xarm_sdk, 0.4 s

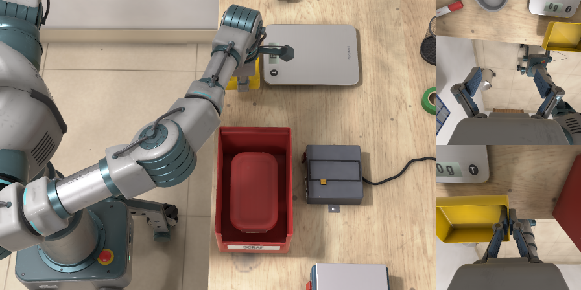R 505 146 981, 1 0 -100, 0 -100 0, 2. L 465 417 1149, 0 0 -100, 0 -100 0, 96. Base. Camera 481 -650 2291, -2 44 -90, 100 -2 -4
right.set_servo_cartesian([505.0, 146.4, 981.4, 179.9, -0.4, -0.3])
right.set_gripper_position(17)
left.set_servo_cartesian([464.8, 416.6, 1148.9, 179.9, 0.1, 0.0])
left.set_gripper_position(850)
base.move(0.0, 0.0, 0.0)

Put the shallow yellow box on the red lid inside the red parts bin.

right.set_servo_cartesian([506.9, 102.6, 1063.8, 179.8, -0.2, -0.3])
right.set_gripper_position(0)
left.set_servo_cartesian([464.8, 416.7, 1148.8, 179.9, 0.1, 0.0])
